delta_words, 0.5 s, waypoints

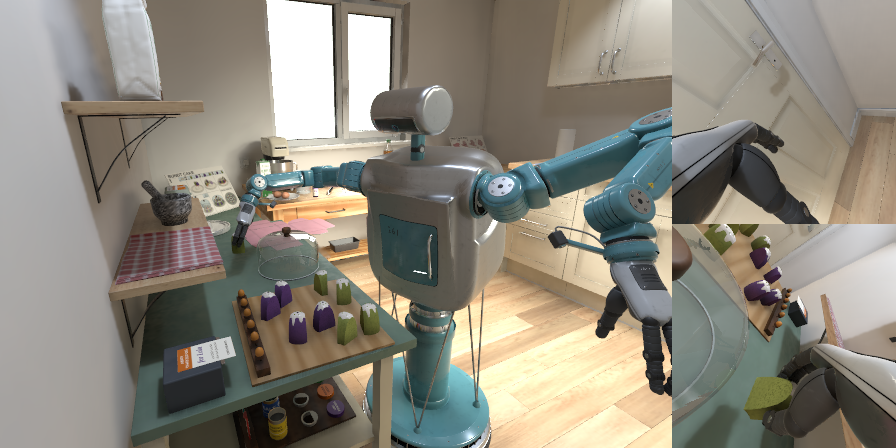R -364 420 1174, -40 92 -3, 6 0 -100, 40, tips 15 19 124, 24 74 125, 6 73 125. L 424 346 425, 0 100 0, 6 0 100, 96, tips 15 12 123, 21 -106 124, 4 -106 125. Base. Camera 556, -1 30 95, 100 2 0

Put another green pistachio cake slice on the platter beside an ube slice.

R left 6 up 1 away 13 ccw 6 close 15t500510498i500495499m500495499 L right 0 B500500500
